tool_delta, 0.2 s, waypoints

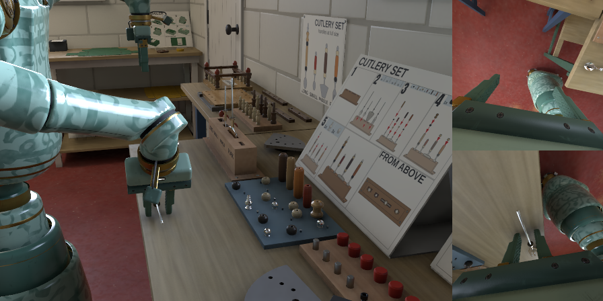R -133 387 782, -11 91 41, -97 -1 -25, 27. L -260 212 1430, 0 100 0, 24 0 -97, 110. Base. Camera 402, 0 33 94, 100 1 0

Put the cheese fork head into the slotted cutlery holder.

R500500500500500500501 L500500500 B500500500
